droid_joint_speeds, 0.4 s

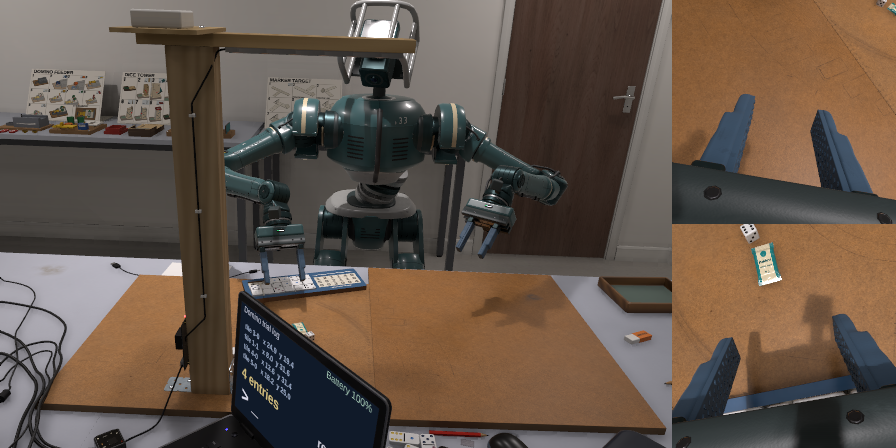R joints 57 55 -64 109 -131 60 36, 551 -219 77, 61 20 -77, 31 -95 0, 71. L joints 41 59 -37 116 -112 58 6, 523 207 155, 60 -47 -65, -62 -79 0, 44. Torso joints 304. Base. Camera 1676 -83 646, -93 -2 -36, -3 100 3

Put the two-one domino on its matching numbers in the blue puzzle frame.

[0.09, -0.28, 0.07, -0.85, 0.19, -0.43, -0.55, 0.35, 0.00, 0.00, 0.00, 0.00, 0.00, 0.00, 0.00, 0.60, 0.000, 0.000, 0.000, 0.000]
